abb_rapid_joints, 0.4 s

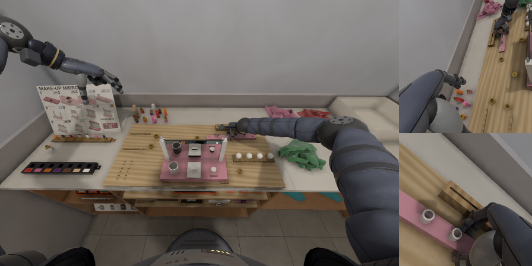R joints 82 30 -118 72 49 -36 73, 668 -192 830, 0 0 -100, 100 2 0, 32, tips 15 21 125, 24 67 126, 6 68 125, -9 40 66, -22 39 59. L joints 105 66 -87 83 114 -75 -32, 563 356 1183, 0 0 -100, -64 77 0, 96, tips 16 13 123, 24 -106 124, 6 -106 125, -10 -40 66, -21 -39 59. Torso joints 746. Base. Head 0 48. Camera 129 0 1456, 67 0 -74, 0 -100 0
T_ROB_R: MoveAbsJ [81.5,29.7,-118.2,72.1,49.2,-36.2,73.4], vmax, fine, tool0;
T_ROB_R: g_MoveTo 32.2;
T_ROB_R: Set_thumb [14.9,20.6,124.7];
T_ROB_R: Set_index [24.1,67.4,125.7];
T_ROB_R: Set_middle [6.0,68.2,125.3];
T_ROB_R: Set_ring [-9.5,40.4,65.8];
T_ROB_R: Set_little [-21.6,39.4,59.3];
T_ROB_L: MoveAbsJ [104.9,65.6,-87.5,82.7,113.5,-75.0,-32.0], vmax, fine, tool0;
T_ROB_L: g_MoveTo 96.0;
T_ROB_L: Set_thumb [15.6,12.7,122.8];
T_ROB_L: Set_index [23.7,-105.8,124.3];
T_ROB_L: Set_middle [6.4,-106.1,125.5];
T_ROB_L: Set_ring [-10.1,-40.1,65.9];
T_ROB_L: Set_little [-21.1,-39.3,59.4];
Set_torso [746.4];
Set_base [0.0,0.0,0.0];
Set_head [0.1,48.0];

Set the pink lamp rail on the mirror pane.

T_ROB_R: MoveAbsJ [82.0,30.0,-118.1,73.1,49.2,-36.8,73.5], vmax, fine, tool0;
T_ROB_R: g_MoveTo 14.6;
T_ROB_R: Set_thumb [15.9,34.4,122.3];
T_ROB_R: Set_index [22.9,62.7,123.5];
T_ROB_R: Set_middle [6.0,61.7,123.2];
T_ROB_R: Set_ring [-9.5,40.4,61.6];
T_ROB_R: Set_little [-20.6,39.4,56.3];
T_ROB_L: Set_thumb [15.5,12.1,122.7];
T_ROB_L: Set_index [23.8,-105.3,123.9];
T_ROB_L: Set_middle [6.8,-105.9,125.3];
T_ROB_L: Set_ring [-10.2,-40.5,65.6];
T_ROB_L: Set_little [-21.1,-39.4,58.9];
